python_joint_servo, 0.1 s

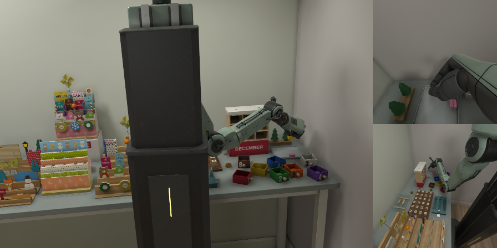R joints 59 20 89 6 -60 52, 491 -564 114, 66 -1 -75, -10 -99 -8, 0, tips 19 46 149, 22 66 150, 8 52 83, -13 50 73. Torso joints 665. Base. Camera -1219 -98 781, 94 3 -33, 1 -100 -5
arm.servo_j([1.037, 0.347, 1.552, 0.106, -1.044, 0.900])
arm.gripper.move(0.000)
arm.move_thumb(0.019, 0.046, 0.149)
arm.move_index(0.022, 0.066, 0.150)
arm.move_middle(0.008, 0.052, 0.083)
arm.move_ring(-0.013, 0.050, 0.073)
torso.move(0.665)
base.move(0.000, 0.000, 0.000)

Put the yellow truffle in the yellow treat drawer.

arm.servo_j([1.122, 0.304, 1.617, 0.319, -1.116, 0.635])
arm.move_thumb(0.020, 0.053, 0.147)
arm.move_index(0.023, 0.059, 0.148)
arm.move_middle(0.008, 0.053, 0.081)
arm.move_ring(-0.013, 0.050, 0.071)
